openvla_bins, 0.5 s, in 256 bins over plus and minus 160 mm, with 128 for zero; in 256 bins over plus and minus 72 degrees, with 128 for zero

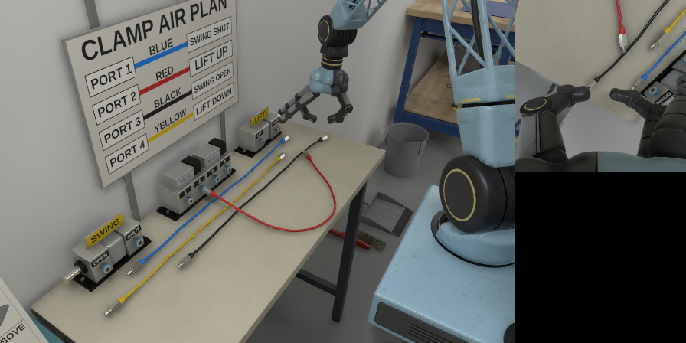R 199 -155 1322, -7 83 56, -100 -5 -4, 31, tips 0 -28 158, 30 125 157, 0 26 160, -30 123 159. Camera 726, 0 -81 -58

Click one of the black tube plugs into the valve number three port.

134 132 144 130 179 157 51 128 128 128 128 128 128 128 128 128 128 128 128
